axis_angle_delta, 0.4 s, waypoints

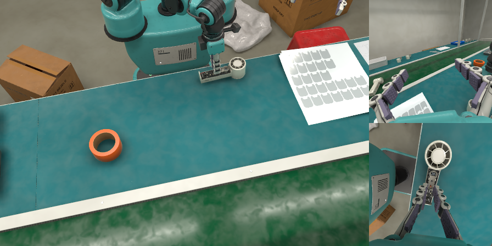R 311 123 813, -1 10 -100, 100 6 -1, 16. L 359 390 1066, 88 -48 -7, -47 -88 11, 116. Camera 1051 -67 1714, -51 4 -86, 16 99 -4

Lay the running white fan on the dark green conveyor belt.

right position: 0.0 0.0 0.2; rotation: 1.00 0.05 -0.02 15.1; gripper: 5.7
left position: 0.0 0.0 0.0; rotation: 0.71 -0.69 0.15 0.1
